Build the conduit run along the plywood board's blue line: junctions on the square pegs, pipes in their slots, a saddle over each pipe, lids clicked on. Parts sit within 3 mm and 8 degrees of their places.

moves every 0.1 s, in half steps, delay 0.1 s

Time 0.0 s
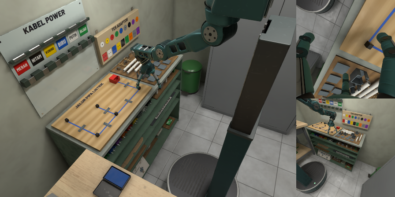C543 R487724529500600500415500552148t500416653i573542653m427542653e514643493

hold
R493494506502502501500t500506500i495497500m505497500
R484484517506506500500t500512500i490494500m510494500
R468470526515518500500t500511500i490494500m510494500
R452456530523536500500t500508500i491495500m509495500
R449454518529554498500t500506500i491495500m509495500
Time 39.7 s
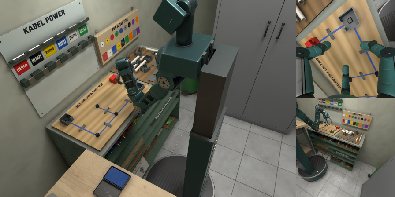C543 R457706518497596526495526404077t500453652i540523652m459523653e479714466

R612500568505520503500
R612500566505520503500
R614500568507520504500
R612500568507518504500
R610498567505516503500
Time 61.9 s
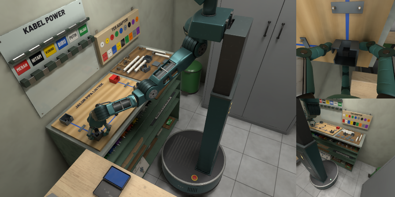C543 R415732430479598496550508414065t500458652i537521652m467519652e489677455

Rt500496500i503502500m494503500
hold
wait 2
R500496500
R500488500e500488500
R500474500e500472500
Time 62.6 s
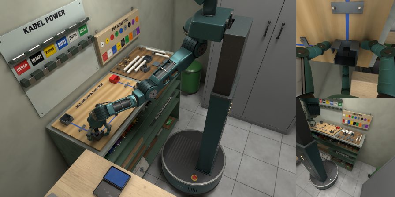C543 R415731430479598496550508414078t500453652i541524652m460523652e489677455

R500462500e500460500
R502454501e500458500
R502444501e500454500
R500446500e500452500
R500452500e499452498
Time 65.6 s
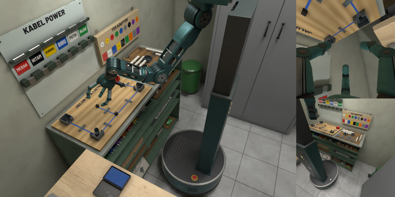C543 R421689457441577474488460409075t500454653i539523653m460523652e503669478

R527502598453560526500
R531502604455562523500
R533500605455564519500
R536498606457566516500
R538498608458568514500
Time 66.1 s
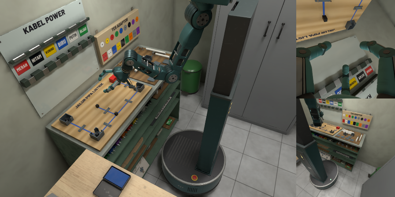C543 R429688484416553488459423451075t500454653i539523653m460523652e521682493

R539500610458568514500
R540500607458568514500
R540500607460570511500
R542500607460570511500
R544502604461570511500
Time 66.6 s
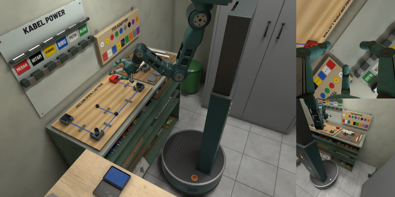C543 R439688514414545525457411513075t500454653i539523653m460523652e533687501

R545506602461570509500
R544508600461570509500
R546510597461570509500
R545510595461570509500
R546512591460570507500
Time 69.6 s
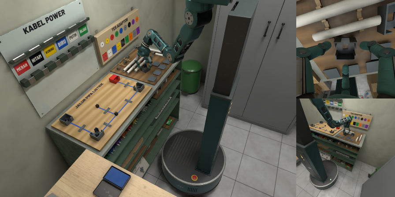C543 R480729587500600500596500527075t500454653i539523653m460523652e531678537

R500516500
hold
hold
hold
Rt500506500i495497500m505497500
Rt500512500i490494500m510495500
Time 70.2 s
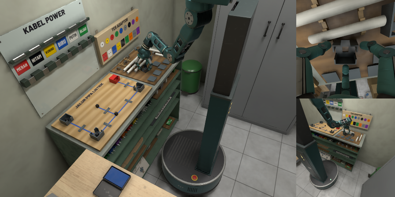C543 R480732587500600500596500527075t500454653i539523653m460523652e531679536

Rt500503499i496497499m504498500
Rt500507498i490494497m509495498
Rt500513496i483490494m515492495
Rt500516496i481489494m517490494
Rm515491495
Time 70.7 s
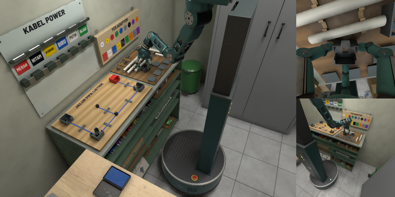C543 R480732587500600500596500527059t500461652i533519652m469518651e531679536

Rm514492495
Ri482489494
Ri482489494
hold
R500490500
R500472500
R494454487500498500500
R486438464
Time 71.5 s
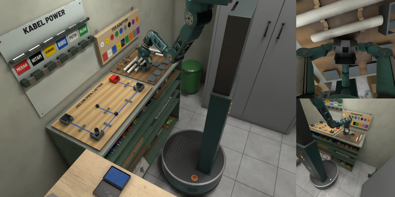C543 R479728587500600500596500527058t500461652i533519652m470517651e531679536

R478442437500498500500i482488494m514491495
R470456415500496500500i482488494m514491495
R464472400499492498500i483488494m514491495
R463484396498492499500i483488494m513491495
R463492396498492501500i483488494m513491495
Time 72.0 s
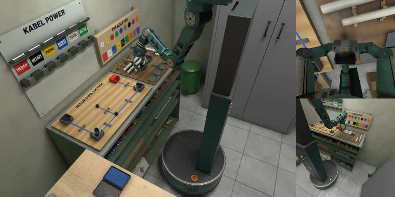C543 R472716567500600500595499532058t500461652i533519652m470517651e530682528

R461496397498492501500i483488494m513491495
R461496397498492501500i483488494m513491495
R462498394498492501500i483488494m513491495
R462500394500492500500i483487494m513491495
R463500396500492500500i483487494m513491495
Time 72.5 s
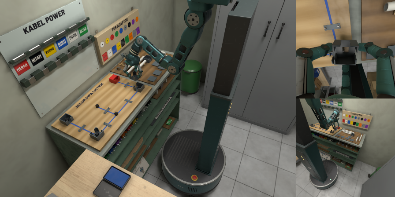C543 R463715542500600500593500538058t500461652i533519652m470517651e530685516

R463500396499494502500i483487494m513491495
R461500397499494502500i483487494m513491495
R461500397498492501500i483487494m513490495
R463500396498492501500i483487494m513490495
R462500394498492501500i483487494m513490495
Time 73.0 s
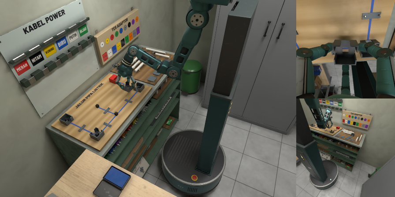C543 R452716511500600500589500545058t500461652i533519652m470517651e527685508

R462500394500492500500i484487494m513490495
R461500397501492502500i484486494m513490495
R463502396499494502500i484486494m513490495
R464508400498494501500i484486494m513490495
R466518408i484486494m513490495
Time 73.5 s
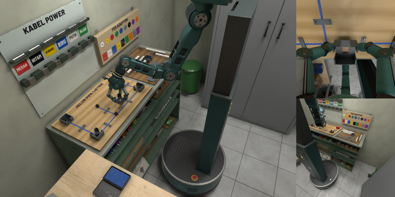C543 R442716483500600500586500551058t500461652i533519652m470517651e520682499

R473524426i484486494m513490495
R483530453499498502500i484486494m513490495
R492524477i484486494m513490495
R498512492i484486494m513490495
Ri484486494m513490495
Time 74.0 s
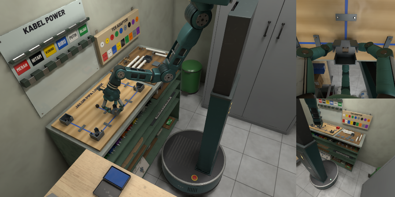C543 R437722469500600500585500552058t500461652i533519652m470517651e515680493

Ri484485494m513490495
Ri484485494m512490495
R499500502i484485494m512489495
R497502505i484485494m512489495
R497504505t500516495i485485494m512489495
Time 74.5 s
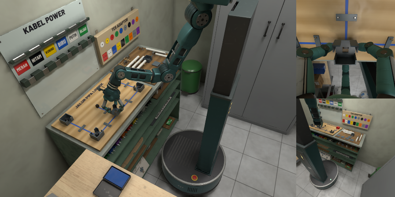C543 R437723469499600499585501552058t500461652i533519652m470517651e515680493

R499504502i485485494m512489495
R499506502i485485494m512489495
R500510500i484485494m512489495
R500512500i484485494m512489495
R500512500i484485494m512489496
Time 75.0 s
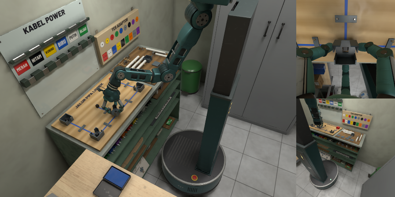C543 R436724469500600499585501552058t500461652i533519652m470517651e515680493

R501510502i485485494m512489496
R501510502i485485494m512489496
R500510500i485485494m512489495
R500512500i485485494m512489495
R500512500i485484494m512489495
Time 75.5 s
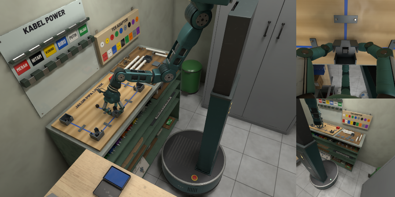C543 R436728469499600499585501552058t500461652i533519652m470518651e515680493

R500512500i485484494m512489495
R500510500i485484494m512489495
R500506500i485484494m512489495
Ri485484494m512489495
R502502499i485484494m511490496
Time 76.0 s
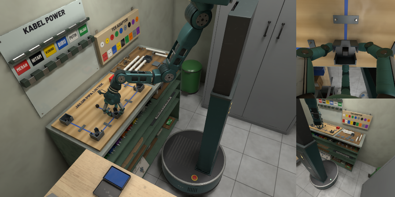C543 R436730469499600499585501552058t500461652i533519652m470517651e516680493

Ri485484494m511490496
Rt500514496i486488495m510491496
Rt500506499i494494499m504496499
R500504500t500499500i501500500m499500500
Rt500499500
R500502500t500499500i501501500m499501500
R500498500t500498500i501501500m498501500
R500496500t500496500i504502500m496503500
R500482500t500494500i505503500m493504501
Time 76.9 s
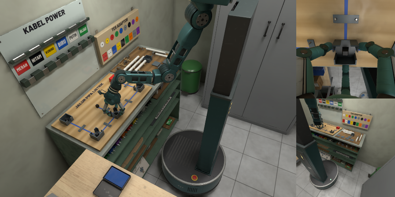C543 R436730469500600499585501552064t500458652i536521652m468519651e516680493

R501464502t500497500i504502500m494504501
R504446522499494498500
R511436549499486496500m498501500
R519444582498480494500
R526466609498478492500
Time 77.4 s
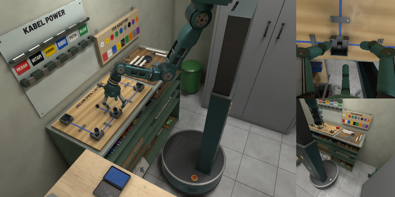C543 R438718476501600499582500558075t500454652i540523652m461523652e515680495

R530484622498480494500
R529494627499484496500
R527500627502486499500m499500500
R527504625502488501500
R529506625505492505500
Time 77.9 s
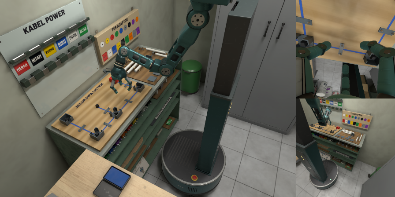C543 R446715509503600499571499570075t500454652i540523652m460523652e516681508

R529504625506492507500
R530502624508492508500
R531500626510492512500
R534500623512492513500
R536498623514492515500
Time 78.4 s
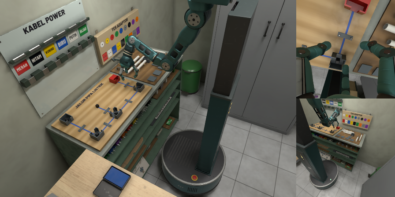C543 R453716543494600505566500575076t500454652i540523652m460523652e520681520

R540496620516488514500
R544494621518486514500
R548494620521484515500
R552494618523480516500
R556496613528474517500
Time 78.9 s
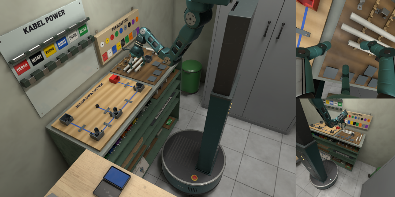C543 R464715575479596518556497583076t500454652i540523652m460523652e526679531

R560494612530470517500
R563496613532462518500
R565500613534454519500
R558510604534454519500
R547520595531458516500
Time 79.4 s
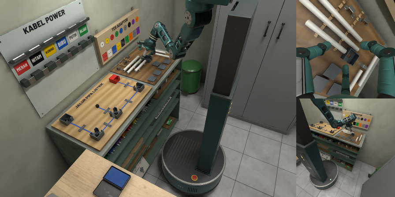C543 R480714606454583532528479594076t500454652i540523652m460523652e535676543

R533528568524470510500
R518530536514482504500
R506522515
R501508504
hold
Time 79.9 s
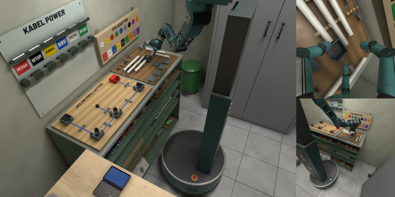C543 R486720619442574533511468594076t500454652i540523652m460523652e539671553

hold
R498516501
R494532502
R494544502501500502500
R498548501
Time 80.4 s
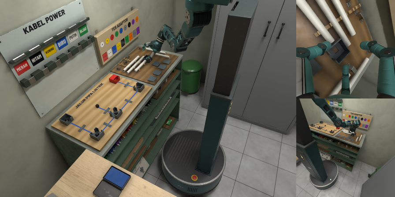C543 R485724619442575533511467594076t500454652i540523652m460523652e539670553

R500542500500500500500
R500530500
R500516500
hold
hold
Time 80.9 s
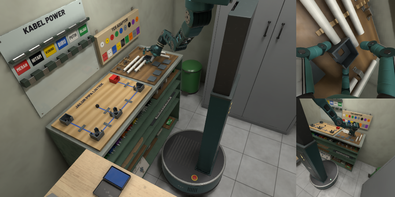C543 R485733619442574533511467594076t500454652i540523652m460523652e538669555

hold
Rt500505500i495497500m505497500
Rt500511500i491495500m510495500
Rt500502500i497498500m503498500
Rt500507499i490494498m510494498
Rt500513497i484491495m517490495
Rt500517495i481489493m520488493
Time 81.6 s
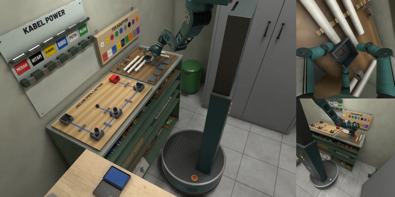C543 R485733619442574533511467594059t500460652i530517651m466519652e538669555

Ri488493495
Rt500520494i492495497m522487492
Rt500519495i496498500
R500500500
hold
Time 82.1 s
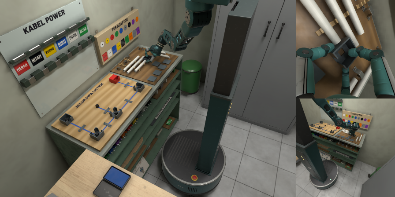C543 R485733619442574533511467594045t500462652i513508646m467519652e538669555

R500488500
R500470500t500517496i501501501m521488493
R495448491t500516496i503502501m520488494
R485430475t500515496m519489494
R469432448t500514496i504502501m517490494
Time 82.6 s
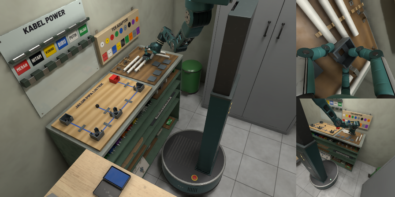C543 R485725618442574533511467594046t500462652i514508647m467519652e538670553

R450450418
R438472397
R432486390501498502500t500516496i499499500m519489494
R432494390t500517495i497498499m521488493
R435498392
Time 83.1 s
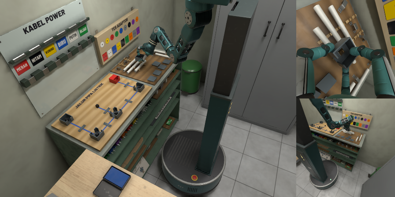C543 R470715594442574533511467594048t500462652i517510647m467519652e536680536

R435498392
R435500392t500516495i501500500m520488493
R433500392t500515496m519489494
R432500390i502501501m518489494
R434500390
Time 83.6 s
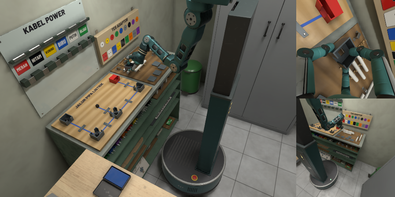C543 R453715565442574533511467594047t500462652i515509647m466519652e535685520

R435500392501498502500
R435500392
R435498392t500514496
R435498392
R434498390
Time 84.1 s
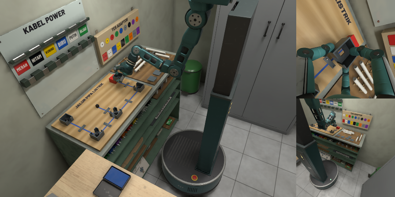C543 R435715535441574533511466594047t500462652i516509648m466519652e531686511

R434500390
R433500392
R435502392501500502500
R435504392
R438512397499498502500
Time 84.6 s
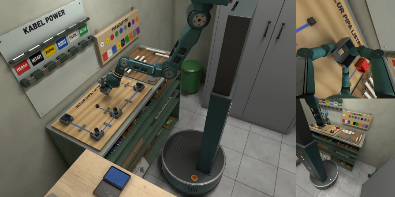C543 R417715506441573534512466593047t500462652i516509648m466519652e519682503

R445520407
R457528429
R473534456
R488528480
R497514497
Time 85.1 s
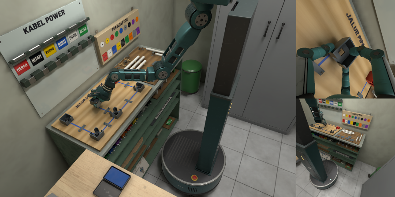C543 R406722487440573533511466594047t500462652i516509648m466519652e508676494

hold
hold
hold
R500502500
R500506500502500501500
R500508500
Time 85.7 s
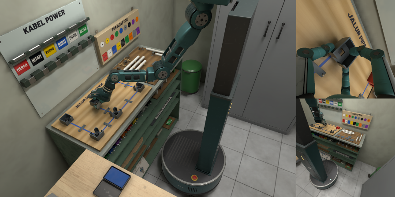C543 R406723486440573533511467594047t500462652i516509648m466519652e508676494

R500510500
R500510500
R500510500
R500512500
R500512500
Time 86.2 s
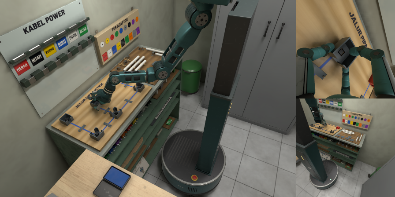C543 R406726487440572534511466593047t500462652i516509648m466519652e508676494

R500510500
R500510500
R501512502
R501512502
R500512500
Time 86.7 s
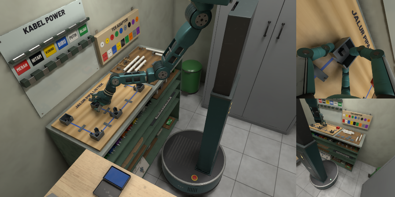C543 R406729487439572534511466593047t500462652i516509648m466519652e508676494

hold
R500502500
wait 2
Rt500509498m511493497
Rt500502500m502499500
Rt500499500m499500500
Rt500499500i502501500m499501500
Rt500498500m499501500
Rt500498500i503502501m498501500
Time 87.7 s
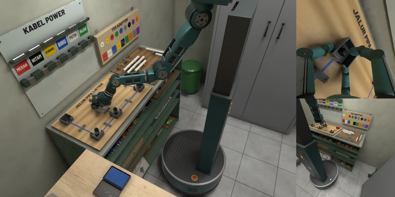C543 R406730487439572534511466593050t500460653i517510648m465520653e507676494

Rt500493500i512507503m494503500
Ri517510504
R500498500t500497500i516509503m497501500
Ri510506502
Rt500501500i506503501m501499500
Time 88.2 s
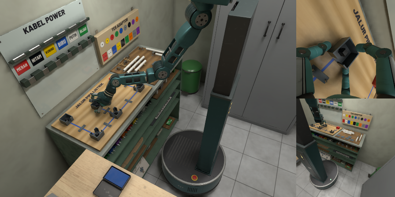C543 R406730487440572534511466593071t500454653i533519651m460523653e507676494

Rt500502500
hold
Rt500501500
hold
R500492500t500505500i496498500m504498500
R500472500t500510500i491495500m509495500
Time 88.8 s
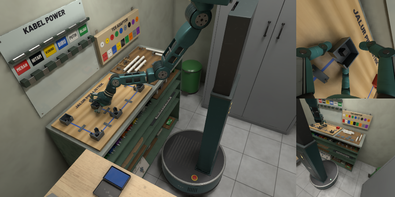C543 R406730487440572534511466593073t500455653i538522652m461523653e507676494

R504450505498500501500t500512500i490494500m511494500
R514430519498502501500t500506500i490494500m504498500
R530428541496506501500t500504498i498499499m504498498
R555444572491512505500t500510497i493496497m513493496
R571466592483520507500t500516495i487492494m521488493
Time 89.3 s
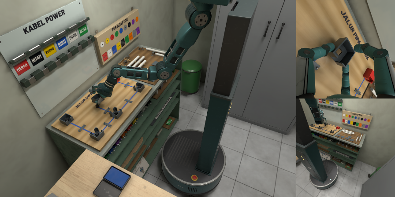C543 R410715492440572533514469594057t500462653i527516652m464521653e511678496

R578482603476528511500t500519494i484491493m524486491
R578492603472534512500t500518494i490494495
R580500602470536512500i496498498
R578500603471538514500m523487492
R578500603471538514500
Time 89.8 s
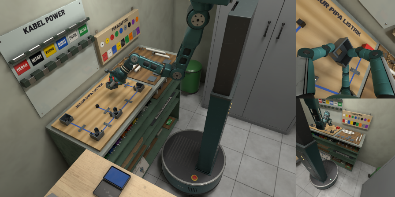C543 R431712519441574531541494591044t500463652i512507645m466520652e532686505

R578500603472538512500
R578502603472538512500
R578502603472538512500
R578502603472538512500
R578500603472538512500
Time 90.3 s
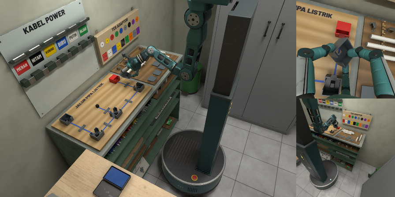C543 R452712547443576531569523569044t500463652i512507645m466520653e548689504

R578500603474538511500
R580502602474538511500
R578502603472538510500
R578502603472538510500
R579502605474538509500
